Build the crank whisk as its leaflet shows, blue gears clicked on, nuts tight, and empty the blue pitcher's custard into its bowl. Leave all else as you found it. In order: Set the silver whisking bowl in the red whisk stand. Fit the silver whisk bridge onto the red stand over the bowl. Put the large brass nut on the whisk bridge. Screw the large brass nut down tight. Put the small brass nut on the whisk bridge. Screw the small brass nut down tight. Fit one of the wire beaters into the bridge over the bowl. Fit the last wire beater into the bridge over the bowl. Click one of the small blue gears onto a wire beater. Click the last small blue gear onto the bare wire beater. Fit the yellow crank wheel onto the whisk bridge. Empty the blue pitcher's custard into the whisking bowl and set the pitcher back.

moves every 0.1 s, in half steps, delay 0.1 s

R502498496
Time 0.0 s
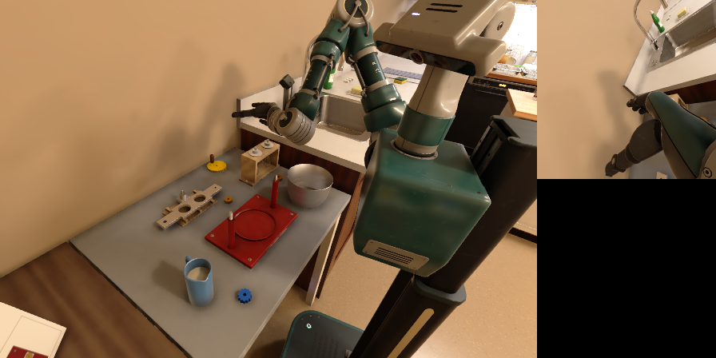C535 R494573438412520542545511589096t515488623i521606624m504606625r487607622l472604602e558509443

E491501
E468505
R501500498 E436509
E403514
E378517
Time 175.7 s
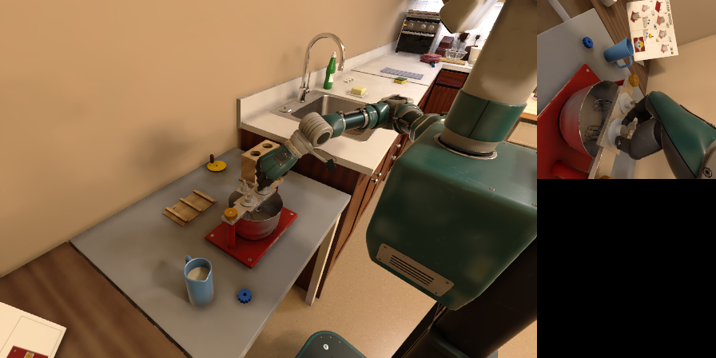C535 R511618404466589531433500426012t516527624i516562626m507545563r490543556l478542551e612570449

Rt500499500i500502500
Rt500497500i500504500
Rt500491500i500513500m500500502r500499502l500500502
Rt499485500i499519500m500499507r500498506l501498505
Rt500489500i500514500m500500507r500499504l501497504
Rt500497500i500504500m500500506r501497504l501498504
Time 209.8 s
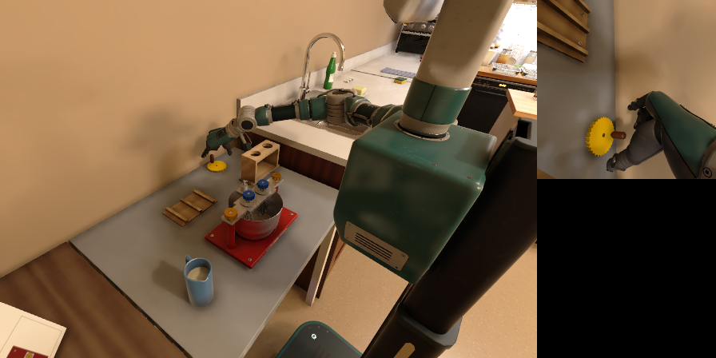C535 R464638478487589544404500473064t515493624i515601625m506543574r490540566l479539560e571571455

R500508494
hold
hold
hold
hold
R501518502
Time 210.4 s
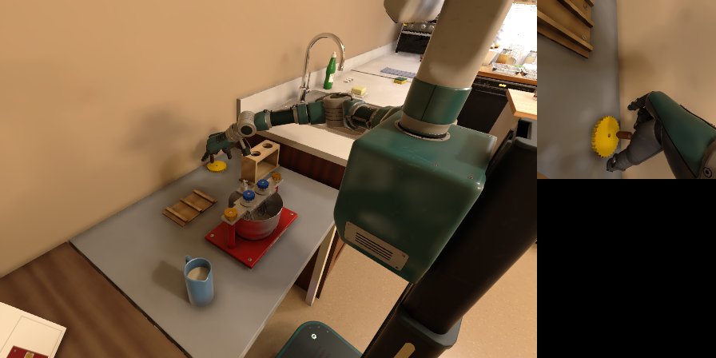C535 R464641479487588545404500473064t515493624i515601625m506543574r490540566l479539560e570573454

R499536508502502499500
R497544515
R494544518
R496538514
R498526510
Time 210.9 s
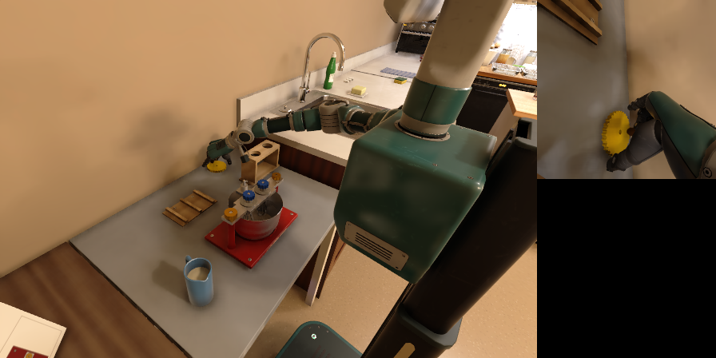C535 R463652483488588545404500474064t515493624i515601625m506543574r490540566l479539560e567578452

R498512504
R500502500
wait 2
Rt500505500i499497500
hold
Rt501505500i500496500
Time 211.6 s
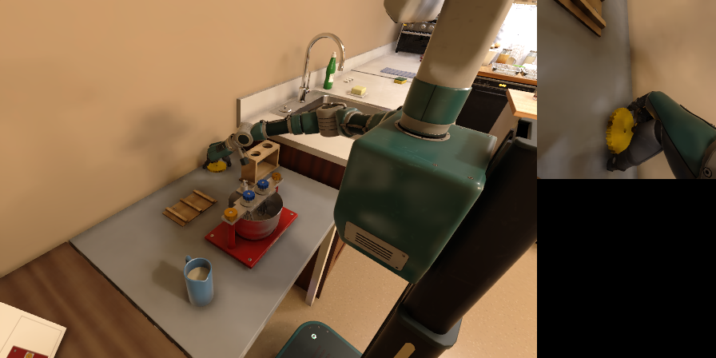C535 R463654484488588546404500473061t514495624i515598626m506543574r490540566l479539560e565580451

Rt501505500i500496500
Rt501506500i500496500
Rt501506500i500496500
Rt501506501i500496500
Rt501507501i500496500
Rt501506500i500501500
Rt502511501i501491501m500500499r500500499l500500499
Rt502521499i501479500m500500497r500500497l500500497
Rt503530497i502468497l501500497
R502488493i502470498m500500497r500500497
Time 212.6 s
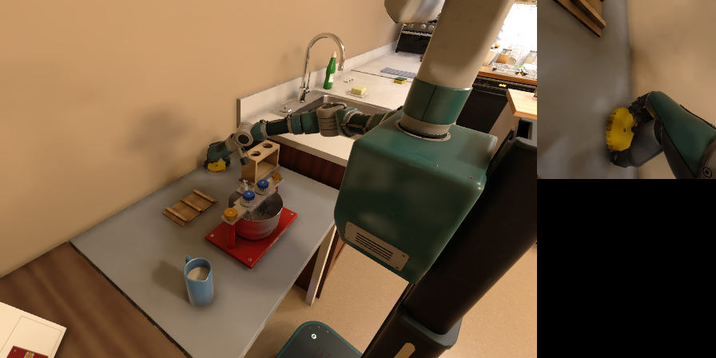C535 R463654484488588546404501473048t514505625i515591626m506543573r490540565l478539558e565580451

R505466488501498502500t503530496i503470497m500500497r500500497l501501498e510478512
R513444473501492502500m500500497l501501498
R527432445500484500500i502469497m500500497r500500497l500500498
R537432423500478500500m500500497l500500498
R539432416500476500500m500500497r500501497l500500498
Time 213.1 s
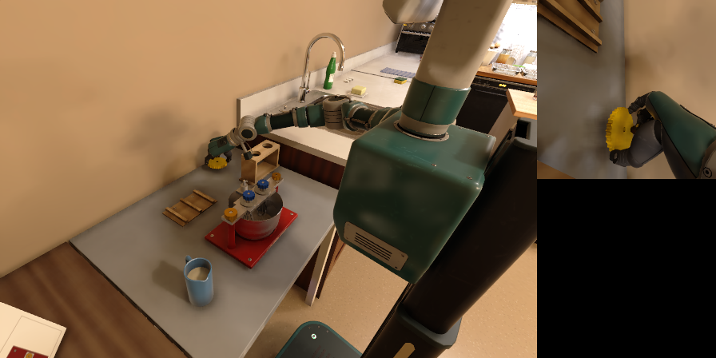C535 R465644478485588545405500468046t515506624i515590626m506543568r490540560l479540555e572574455

R539432416500474500500
R537432415500474500500t500530497m500501497r500501498l500501498e543460513
R539434413499474498500e540460510
R539434416499476498500
R539434416500476500500m500501499r499501499l500501499
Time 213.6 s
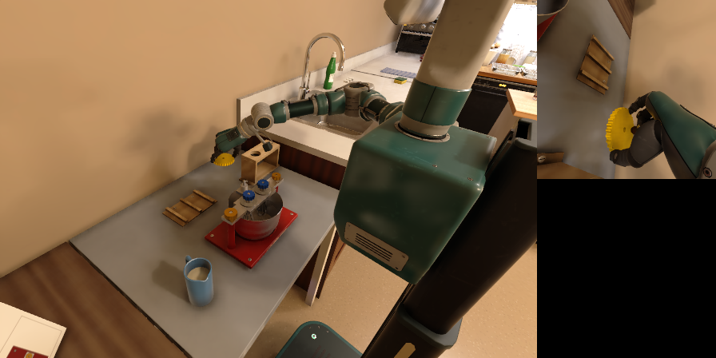C535 R475626456474588540416500447047t515505624i514590626m507544564r490541557l478541552e586564459

R539434416502474499500
R539434416500474497500
R539442411499474498500
R542454405499474498500e518480503
R545468403500474500500e516484500
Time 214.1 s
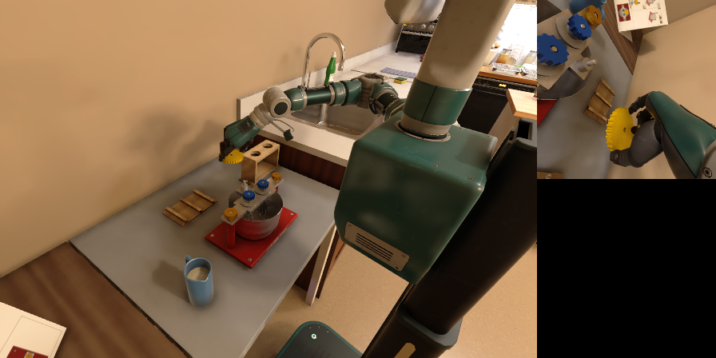C535 R485609433466588533430500429047t515505624i514590626m506545563r490542556l478542551e594557460

R544484401500474500500e507492499
R541496404499476498500e500498500
R533504422499482498500
R521516450500488500500
R510520475500494500500
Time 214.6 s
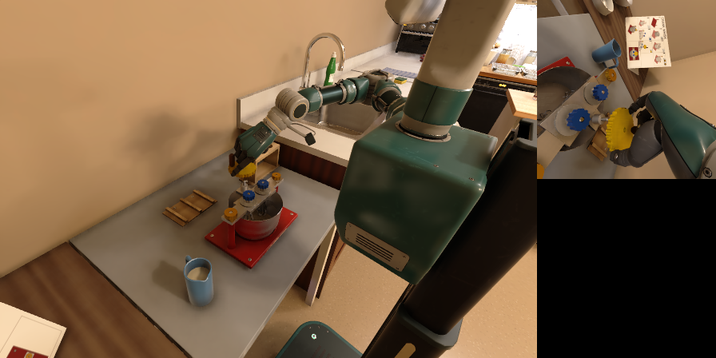C535 R496605408460588525447500415047t515505624i514590626m506545563r490542556l478542551e595555460

R504510489
Rt500530496i503469497r500501500
hold
hold
hold
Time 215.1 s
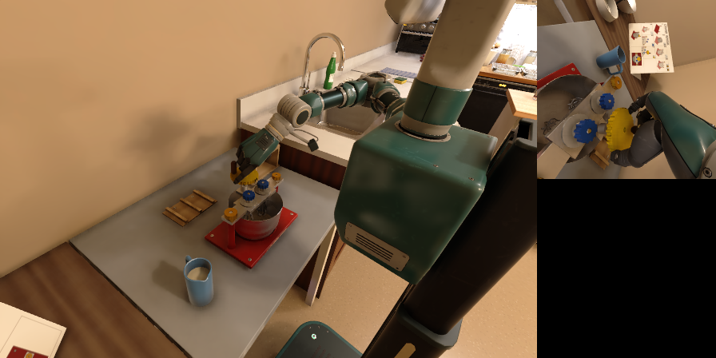C535 R497608405459588524449500414047t514506624i515590626m506545563r490543556l478542551e595557460

hold
R499500498
hold
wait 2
R502502496
R502508496
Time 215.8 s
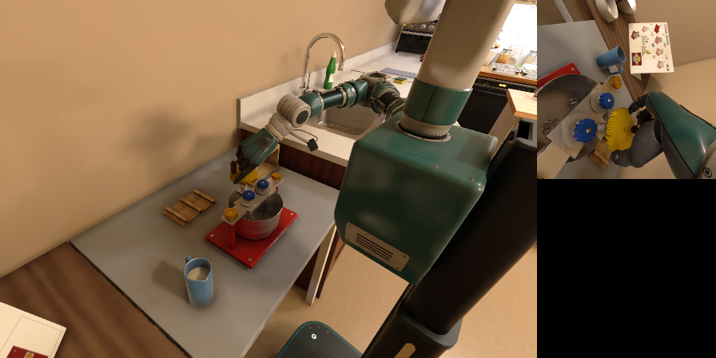C535 R497608406459588524449500414047t513506624i515590626m506545563r490543556l478542551e595557460

R502510496
R500510497t502529497
R500510497
R500510497
R502510496
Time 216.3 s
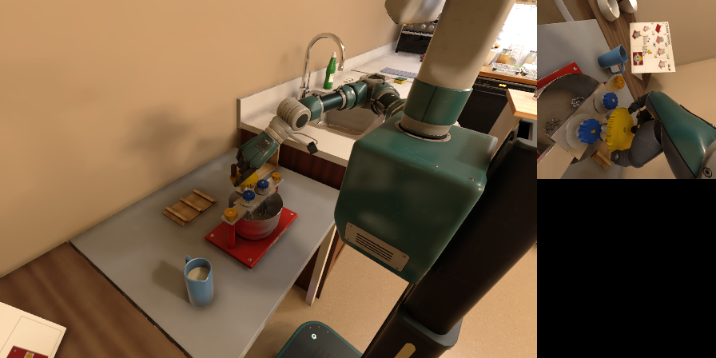C535 R497611405459588524449500414047t513506624i515590626m506545563r490543556l478542551e595558460

R502510496
R500510497
R500510497t503530497
R499510496
R500510497
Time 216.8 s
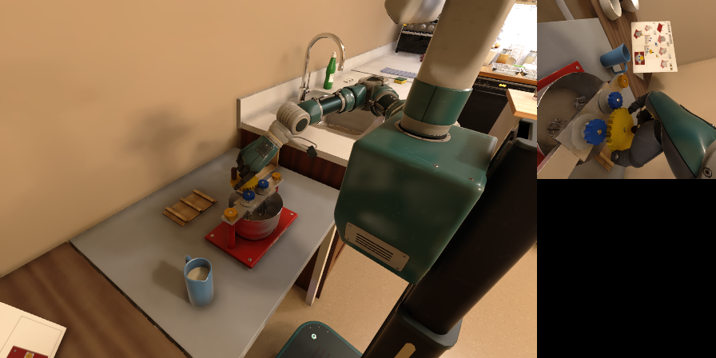C535 R497614405459588524449500414047t513506624i515590626m506545563r490543556l478542551e595560460

R500510497
R500510497
R500510497
R500512497
R500500497500500500500
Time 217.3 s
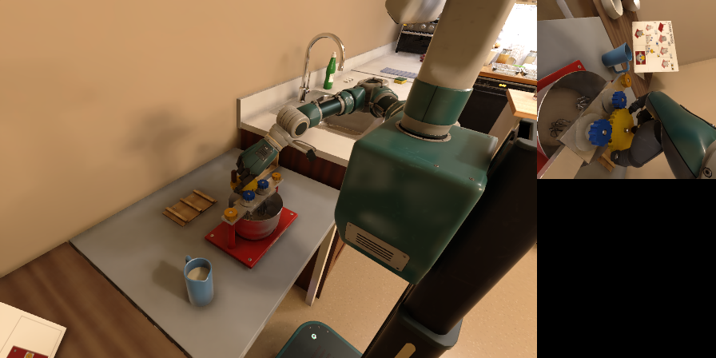C535 R497616405459588524449500414047t513505624i515590626m506545563r490543556l478542551e594561460

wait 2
R500500497
hold
Rt504530497i502470497
Rt504527497i502473498
R500500497502500499500t501512500i500488500
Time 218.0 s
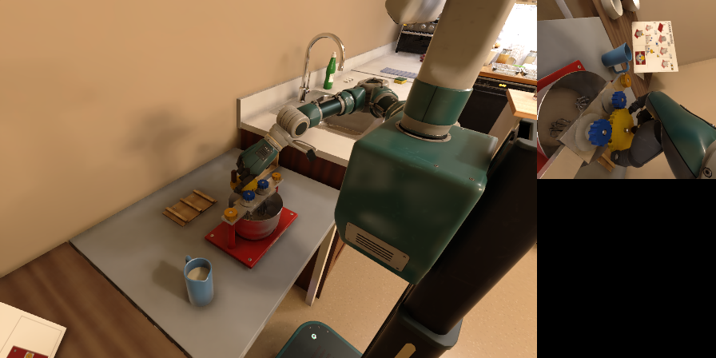C535 R497616405459588524449499414047t514505624i515590626m506545563r490543556l478542551e595561460

Rt499500500i501500500
Rt499499500i500501500
Rt499498500i500501500
Rt500498500i500501500
Rt500497500i500503500
Rt501490500i501510500m500499505r500498503l500498504
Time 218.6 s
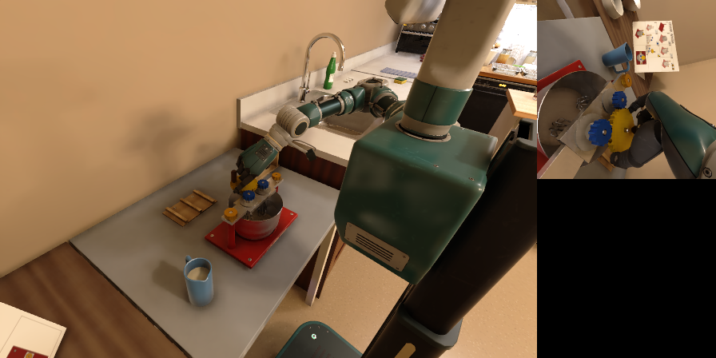C535 R497616405459588524449500414052t513502624i515593625m506545563r490543556l478542551e594561460

Rt501490500m500498507r500497504l500499503
Ri500505500m500498507r500498506l501498506
Rt501498500m500500506l501500503
Rm500500504l500500503
Rm500501503r500500502l500500502
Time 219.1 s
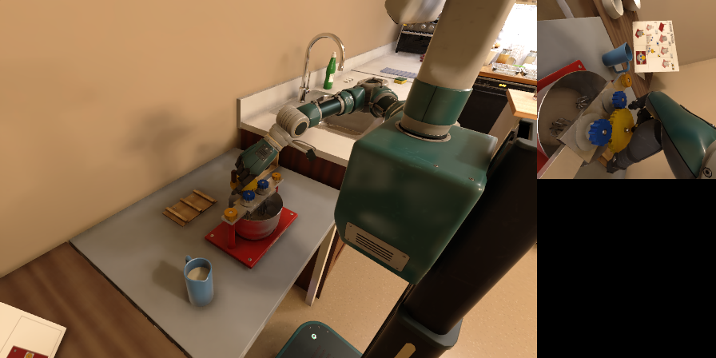C535 R497616405459588524449500414066t514491624i515602625m506543571r490540562l478540556e594561460

Rr500500502
Rr500500502
R499484493499500498500r500500502l501500501
R495464485496502495500
R484456466491506489500
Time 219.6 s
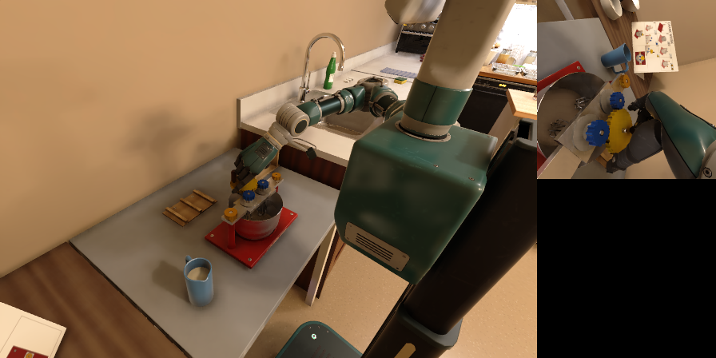C535 R497613405460589523449500414066t515492624i515600625m506544574r490540566l479540559e594560460

R473460444484512482500
R465468429478516477500
R463478424476518476500
R463488424476518476500
R462496422476516476500
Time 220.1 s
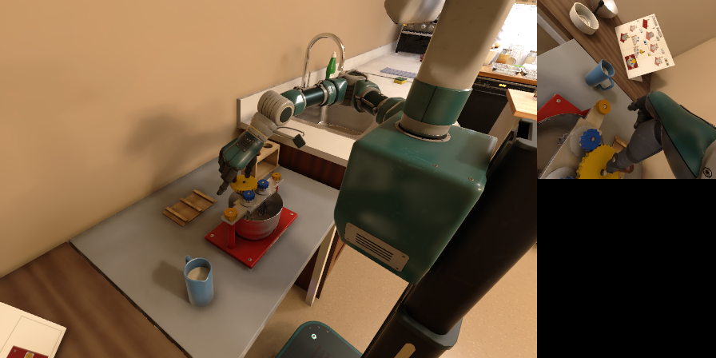C535 R489605388480597511438496422066t515492624i515600625m506544574r490540566l479540559e576556458

R462504422476516476500e420500471
R463510424476518476500e426504469
R464518425478518477500e430514465
R466524427478516477500
R464528428475516477500
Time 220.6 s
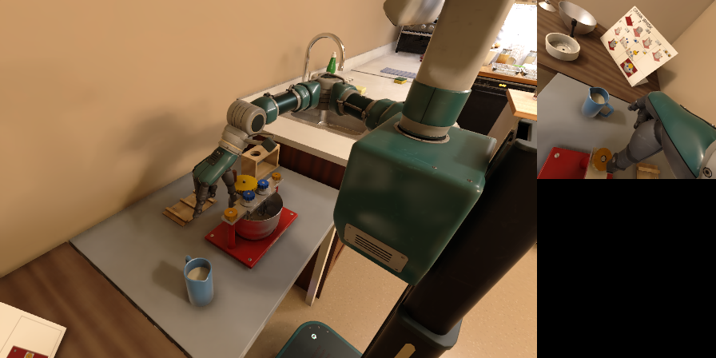C535 R479608368503599490425496434066t515492624i515600625m506544574r490540566l479540559e554557449

R464532428475518477500
R465534432478518477500
R468534435479516479500
R477534449484512485500
R487534469491506492500
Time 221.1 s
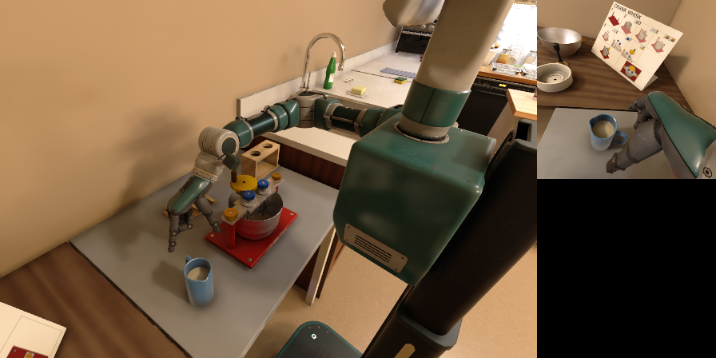C535 R471617349521592467415500447066t515492624i515600625m506544574r490540566l479540559e539568438

R495524485495504497500
R499510496499502498500
R502500499
hold
hold
hold
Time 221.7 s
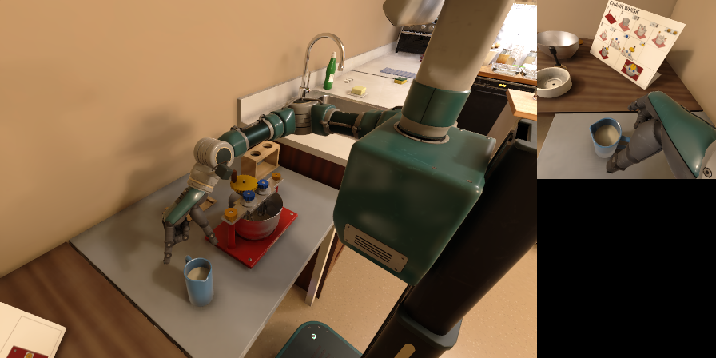C535 R470621346523591464414501449066t515492624i515600625m506544574r490540566l479540559e537573435

hold
Rt500499500i501503499m499500507r500499502l500499501
Rt500498499i503504499m498508528r500499518l501497509
Rt500497499i505505499m498534546r498514543l500503531
Ri505505498m498558540r497554551l496530546
Rm500552520r497566533l492558535
Rm500526503r500542511l493556512
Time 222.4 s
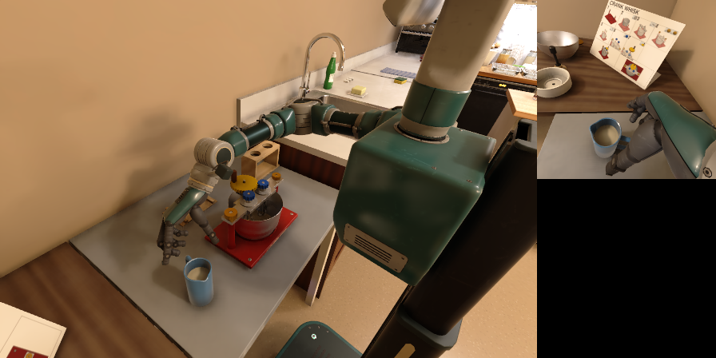C535 R470621346522591464414501449092t515489623i520603625m504588625r487572620l476554603e537572435

Rm500510500r501517499l497535494
Rr501508499l500511495
Rr500507499l500507496
hold
hold
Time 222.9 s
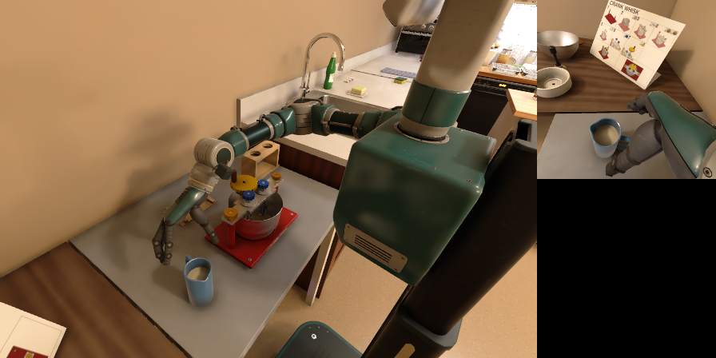C535 R470621346522591464414501449096t515488623i521602625m504606626r488606622l472603603e537572435

hold
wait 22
R506520492500502500500t500509502i500498500m500495500r500495500l500497502e502504499
R512538487498504501500m500490500r500490500l501492504e504514499
R516550481t500508501r500491500e506526498
R516552481501502502500m500496500r500496500l500499501e502528493
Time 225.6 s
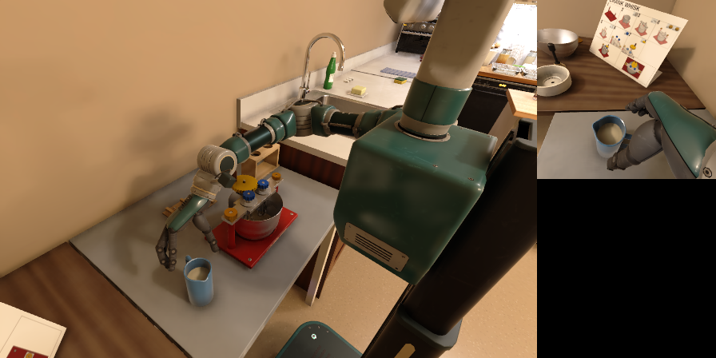C535 R471626345521590463413500450087t515496625i521596627m504599626r488599622l472599605e537574435

R513550478501502502500m500498499r500498500l500500501e499526490
R511548480m500499500l500499501e499526490
R510542481t500505501m500499500
R508530485t501500500i500507498
R505518490t500499499i500504498
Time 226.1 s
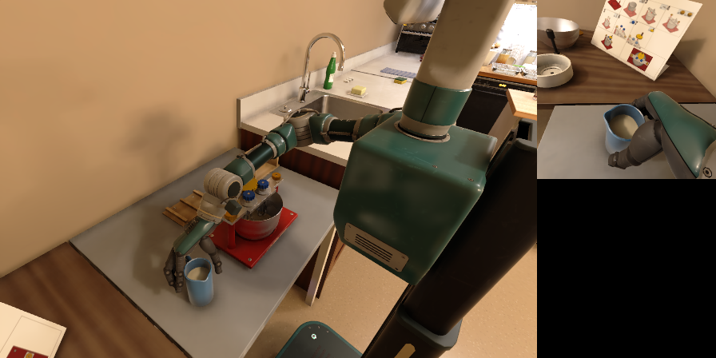C535 R474639340521591463413500451080t515501625i521596627m504595625r488596622l472597606e537581433

Rt500504500m500498500r500498500l500499501
Rt500517501i500496501m500495500
Rt501527500i500492502m500492500r500499500
Rt500493499i501503498m500502500r500501500l500502499
Rt500486498i501500497
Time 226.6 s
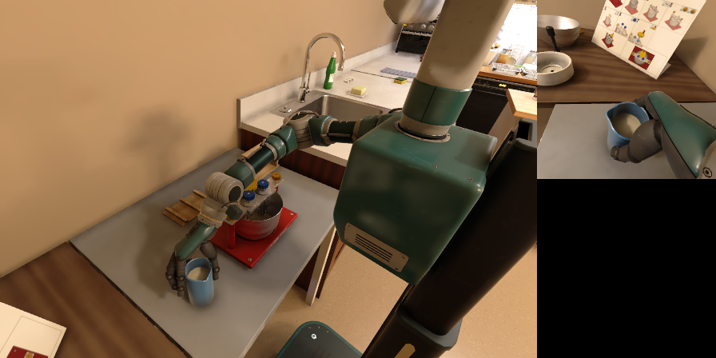C535 R475640339521591463413500451065t515511626i520593628m504589625r488594622l473594607e537582432

Rt500480498i501507496m500509500r500504500l499505498
Rt500490499i500505499m500505500l499505498
R502496499t500498500i500503500
R502492499
R502490499
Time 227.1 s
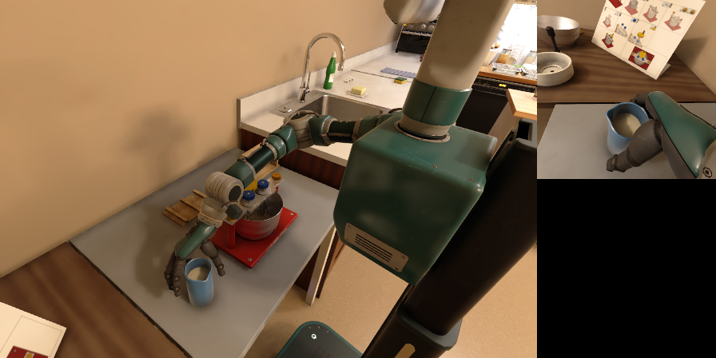C535 R475640339521591463413500451090t515494624i521599625m504598625r488598622l472599605e537582432

R500490497
R500492497
hold
hold
R502500499
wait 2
Rt500504500i500495501m500498500r500498500l500498501
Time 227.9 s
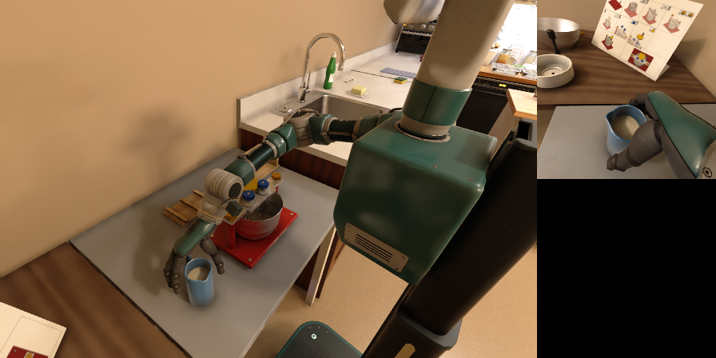C535 R475638339521591463413500451088t515495624i521598625m504598625r488598622l472599605e537581432

Rt500506500i500493501m500495500r500496500l501496502
Rt500505500i500494500r500495500
Rt500505500i500496500m500495500r500495500l500496502
Rt499505500i500496500m500495500r500495500l500496502
Rt499505500i500495500m500495500r500495500l500496502
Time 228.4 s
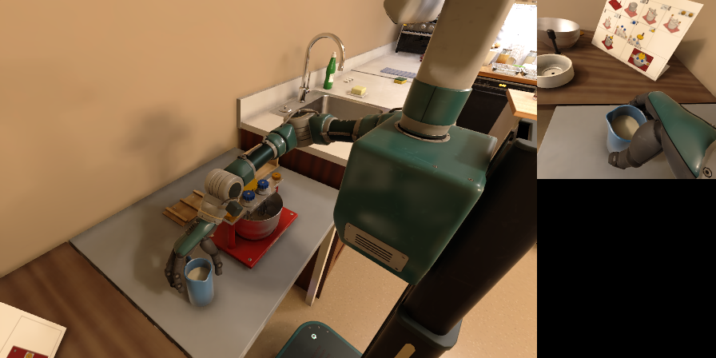C535 R475638339521591463413500451074t515502624i521590626m504592625r488592622l472594608e537581432

Rt500505500m500495500r500495500l500495501
Rt500505500i500496500m500495500r500495500l500495501
Rt500505500i500495500m500495500r500495500l500495500
Rt500505500i500495500m500495500r500495500l500495500
Rt500504500i500495500m500495500r500495500l500496500
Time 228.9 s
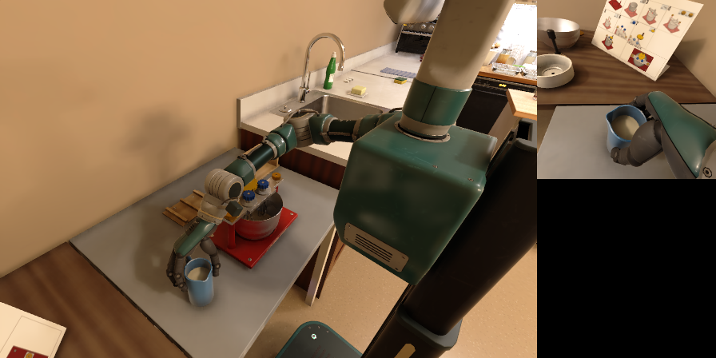C535 R475638339521591463413500451059t515509624i521583626m504584626r488584622l472585609e537581432

Rt500499500i499500500m500495500r500495500l500495500
Rt500507500i500497500m500498500r500495500
Rt501522498i500489499m500495499
Rt503536493i500482498m500492498
Rt503538491i499481497m500490498
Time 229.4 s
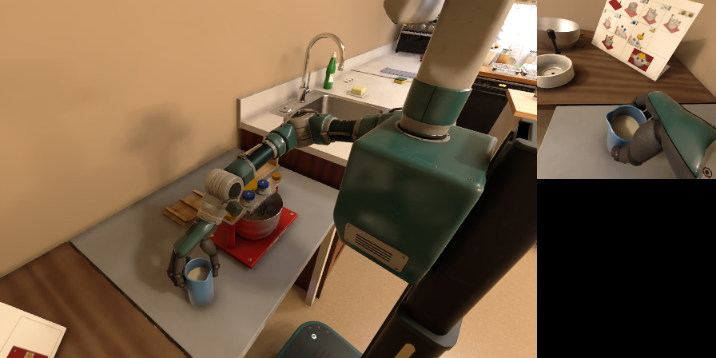C535 R475638339521591463413500451055t515512625i521581626m504582626r488577622l472579609e537581432

Rt503538490i499478496m501487497r500499500l500499500
Ri499477496m501486497r500497500l500497500
hold
hold
Rr500495499
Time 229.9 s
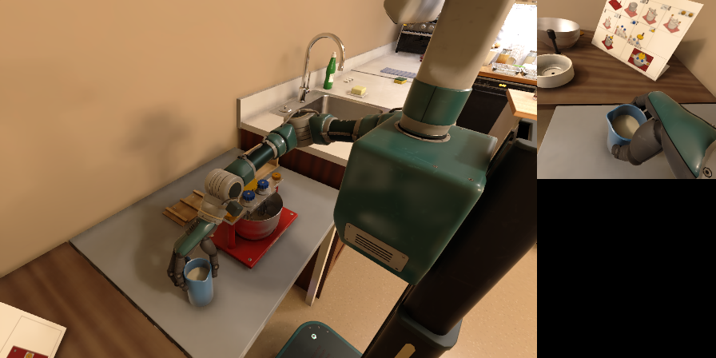C535 R475638339521591463413500451053t515514625i521581626m504582626r488576622l472577609e537581432

hold
hold
R500496497
R502482499498498501500
R504468502498494501500
R511468506498484504500
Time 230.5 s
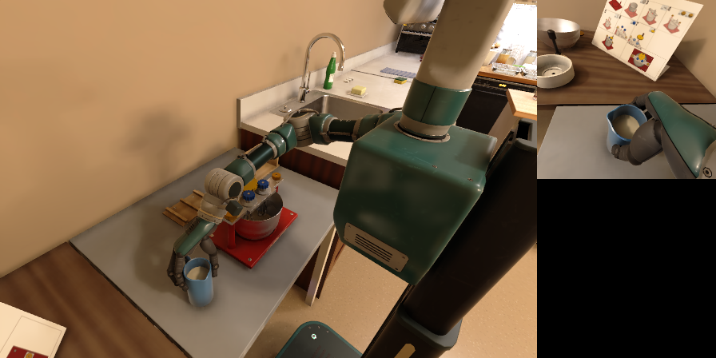C535 R475637339521591463413500451053t516514625i521581626m504582626r487574622l472576609e537581433

R515472511500472506500
R516476515500466506500
R517476517499464508500t501537490
R519478516499464508500
R519476516498464507500
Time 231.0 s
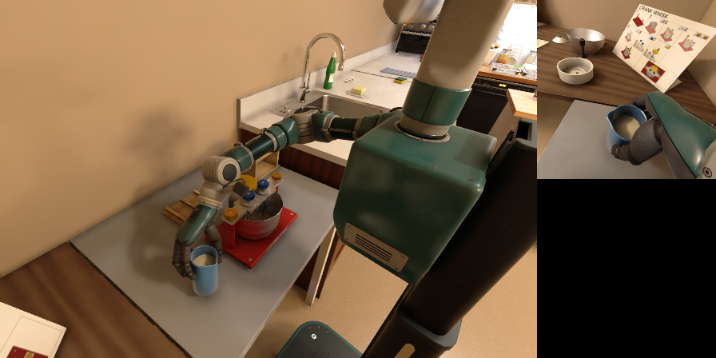C535 R478630343525591468428495431053t515514625i521581626m504582626r487574622l472576609e539580435

R520476514498464507500e500500500
R522478516499464508500
R520478517501464507500
R519478516500464506500
R519476516498464507500
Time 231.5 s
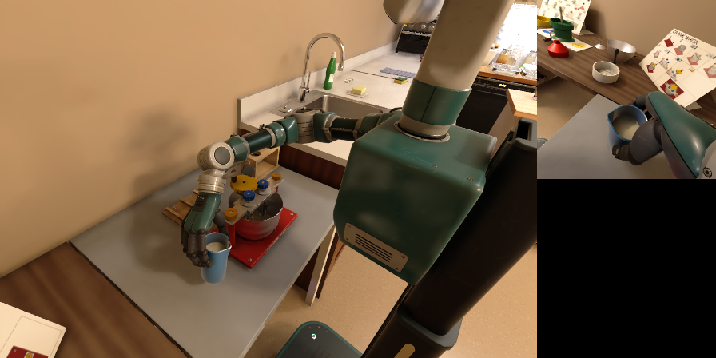C535 R484624348528593476456490411053t515514625i521581626m504582626r487575622l472576609e540580436

R520476514499464508500
R520478514501464507500
R520476514500462506500
R520476514500462506500e490488495
R519478516499464508500e489482496
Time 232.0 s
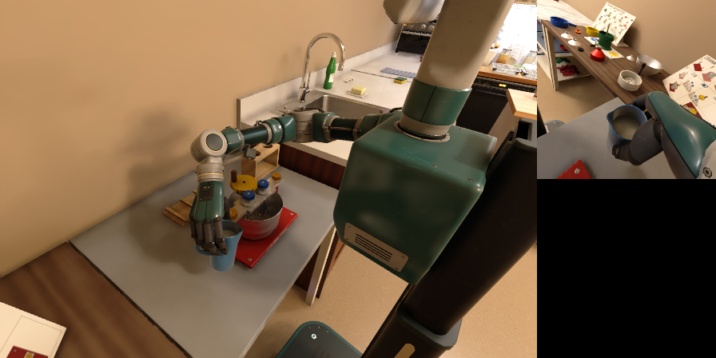C535 R489618353529595484490487401053t515514625i521581626m504582626r487575622l472576609e539580434

R520478517499464508500
R522476516500464506500
R520476514500464506500
R520478514499464508500
R522480516499464508500
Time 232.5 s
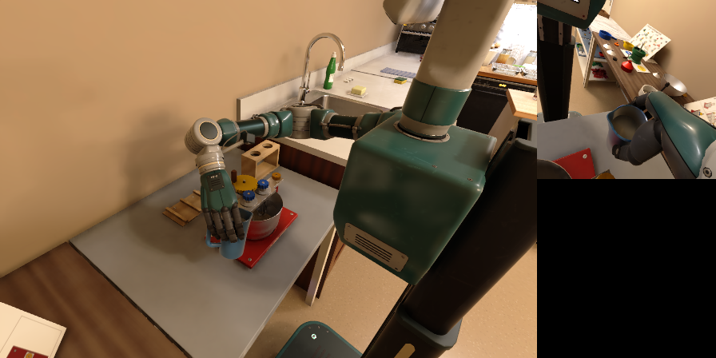C535 R495613358526596493525486404053t515514625i521581626m504582626r487575622l472576609e536576433

R523484517500464506500
R524492519500464506500e497490500
R524500519500464506500e498490501
R524508519501464507500
R523512517499464508500
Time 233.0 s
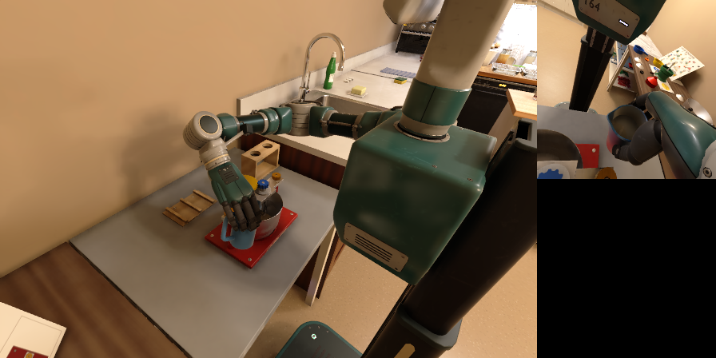C535 R501610364520598499556488418053t515514625i521581626m504582626r487575622l472576609e535574433

R524514516498464507500e502484506
R523516517498464507500e501476507
R523514520492468509500e513490515
R521512521486474512500e524496524
R517506522478484514500e536490535
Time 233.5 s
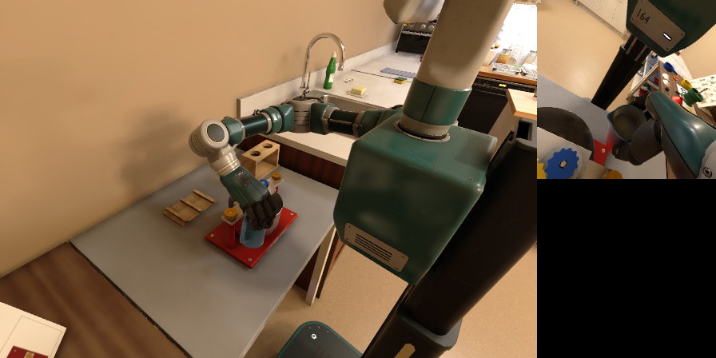C535 R507614370512599502581491442053t515514625i521581626m504582626r487574622l472576609e536571435

R511502522469494513500e547504539
R509500519469498511500e547518533
R506500513475500508500
R504500507482500507500
R501498504488500505500
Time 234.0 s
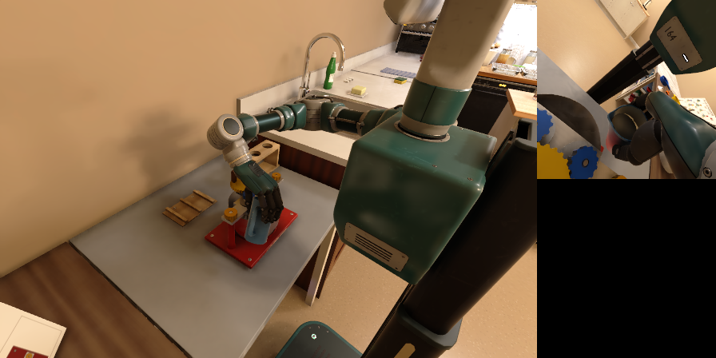C535 R509616375501598478586488450053t515514625i521581626m504582626r487574622l472576609e547573443

R501498502493500501500
hold
hold
Rt503537490
hold
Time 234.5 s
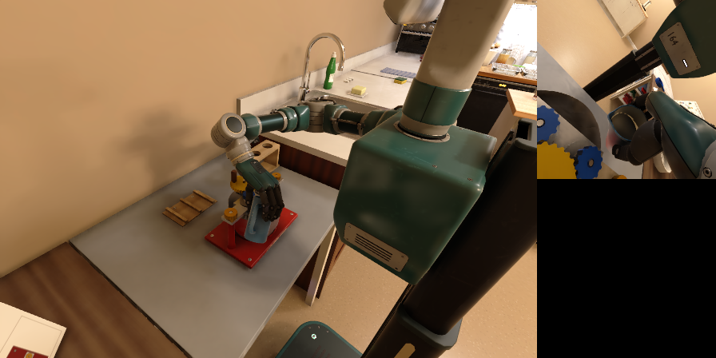C535 R509616375499596472586487451053t515514625i521581626m504582626r487574622l472576609e550575445

hold
hold
R500498497
hold
hold
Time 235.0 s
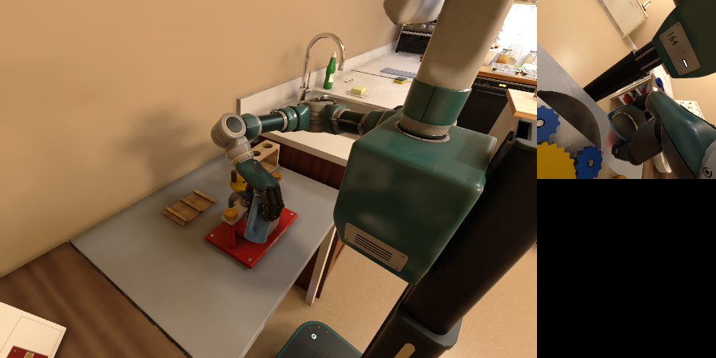C535 R509616375499596473586487451053t515514625i521581626m504582626r487574621l472576609e550575445

hold
hold
hold
hold
hold
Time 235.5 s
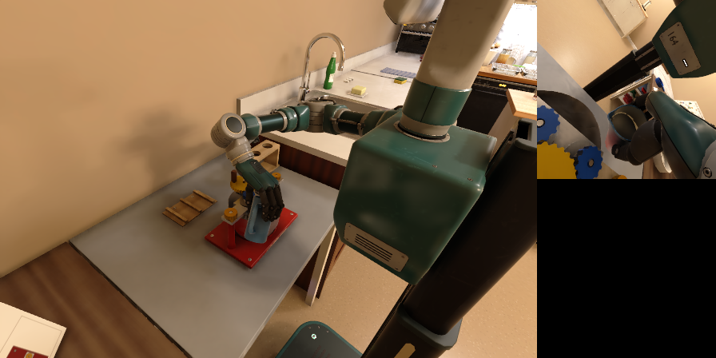C535 R509616375499596473586487451053t515514625i521581626m504582626r487574621l472576609e550575445

R504498505491500505500
R506498510482500507500
R506498510480500507500
R502496506481500509500
R501494502481500509500
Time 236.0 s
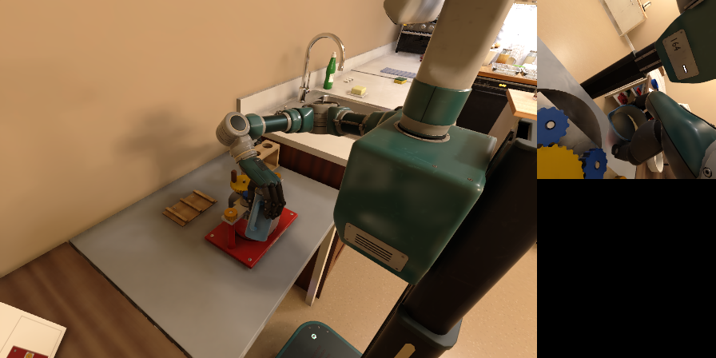C535 R510616377495593463587485453053t516514625i521581626m504582626r487574621l472576609e555578447

R500492500480500507500
R501492502481500506500
R501494502482500507500e522510507
R501496502484500506500t501537489i499477495m500486497r501498500
R503496500485500505500
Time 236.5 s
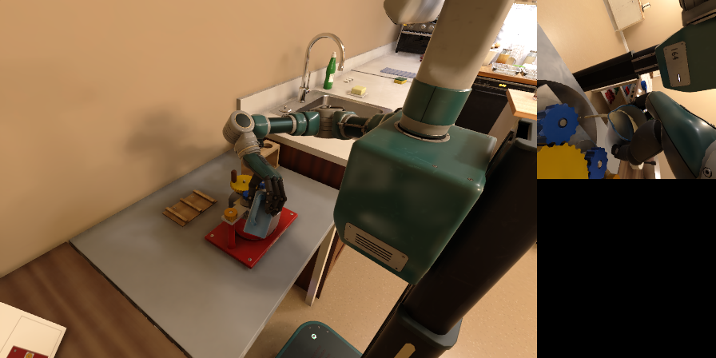C535 R510614377489584447588484455053t516514625i521581626m504582626r487574621l472576609e561582449

R501494502488500505500
R501494502488500505500
R501496502490500504500
R502496499490500504500
R500496500488500505500
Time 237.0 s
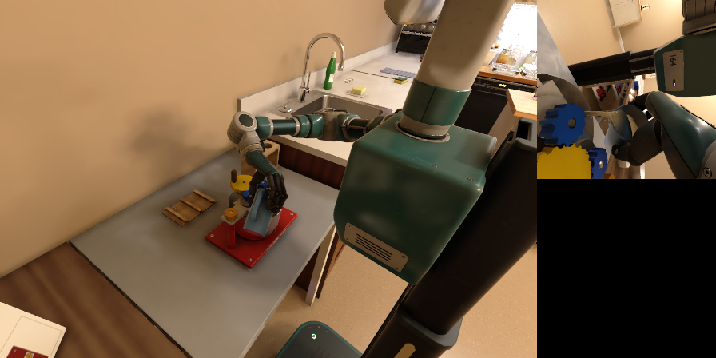C535 R510613378486577438589482457053t516513624i522581625m504582626r488574622l472576609e565585449

R501496502488500505500
R503496500488500505500
R503496500488500505500
R501496502488500505500
R501496502490500504500
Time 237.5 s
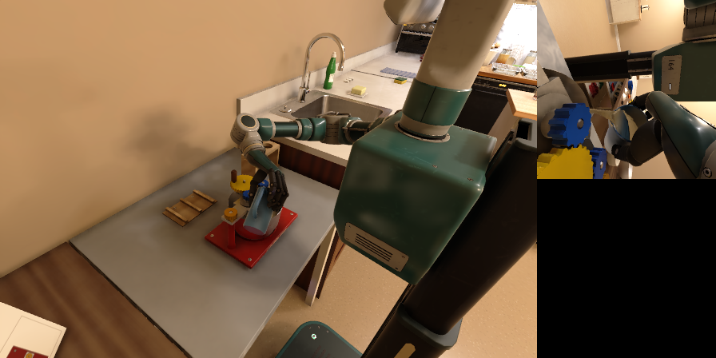C535 R511613378482569430589481459053t516513624i522581625m504582626r488574622l472576609e569588449

R501496502490500504500
R501496502488500505500e511504501
R503498500488500505500
R503498500488500505500t500537490
R501496502488500505500
